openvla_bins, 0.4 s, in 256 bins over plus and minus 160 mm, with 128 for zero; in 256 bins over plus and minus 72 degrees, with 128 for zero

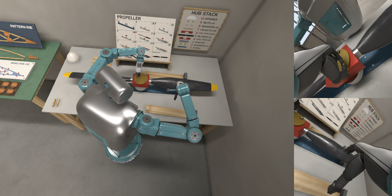R 230 -50 1068, -4 47 88, 31 -83 46, 96, tips 15 -22 118, 21 115 118, 4 117 120. L -80 -212 1281, -3 47 88, 5 -88 48, 1, tips 18 -35 106, 18 -57 107, 6 -45 62. Base. Camera 1199, 4 -47 -88

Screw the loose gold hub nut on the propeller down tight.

128 128 128 128 128 128 255 128 128 128 128 128 128 128 128 128 128 128 127 126 139 148 0 128 128 128 128 128 128 128 128 128 128 128 128
